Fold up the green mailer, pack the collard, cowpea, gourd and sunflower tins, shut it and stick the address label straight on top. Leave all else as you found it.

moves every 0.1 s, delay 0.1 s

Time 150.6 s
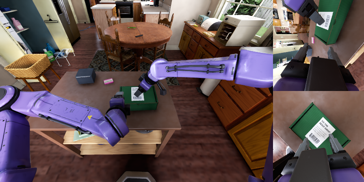C546 R505605356464589529555495584070e583529286 L480594328496553585502585447070e400562299 E502546

R549481491
R547481491
R543482491
R531488494
R517494497
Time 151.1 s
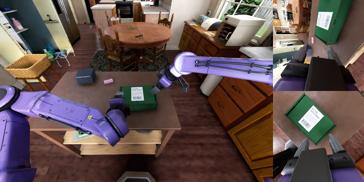C546 R528595352464589529555495584070e602529273 L480595328496553585502585447070e400562299 E502546

R506499499
hold
hold
hold
hold
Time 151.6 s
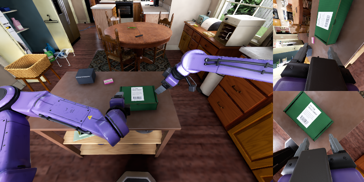C546 R530595351464589528554495584070e603529272 L480595328496553585502585447070e400562299 E502546

hold
hold
hold
hold
hold
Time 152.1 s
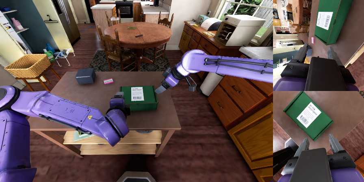C546 R530595351465589528554495584070e603529272 L480595328496553585502585447070e400562299 E502546

hold
hold
hold
hold
hold
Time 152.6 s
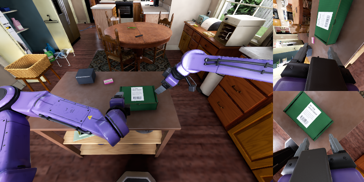C546 R530595351465589528554495584070e603529272 L480595328496553585502585447070e400562299 E502546

done
